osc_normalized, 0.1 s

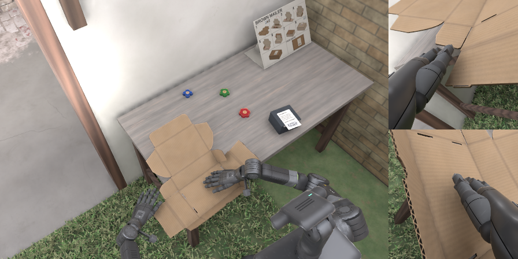R 475 -22 770, -1 -2 -100, 61 80 -2, 31, tips 56 104 74, 27 143 97, 5 155 98, -18 145 98, -40 123 85. L 554 342 746, 23 -26 -94, -65 67 -35, 30, tips 55 -104 75, 27 -143 97, 4 -153 102, -18 -145 97, -40 -123 85. Base. Camera -31 385 2153, 52 -26 -81, -48 -87 -3

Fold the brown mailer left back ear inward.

[0.000, 0.000, 0.000, 0.000, 0.000, 0.000, 0.67, 0.000, 0.000, 0.000, 0.000, 0.000, 0.000, -0.003, -0.006, 0.010, 0.000, 0.000, 0.000, 0.000, 0.000, 0.000, 0.020, -0.059, 0.028, -0.012, -0.009, -0.035, 0.38, 0.000, 0.000, 0.000, 0.000, 0.000, 0.000, 0.000, 0.000, 0.000, 0.000, 0.000, 0.000, 0.000, 0.000, 0.000, 0.000, 0.000, 0.000]
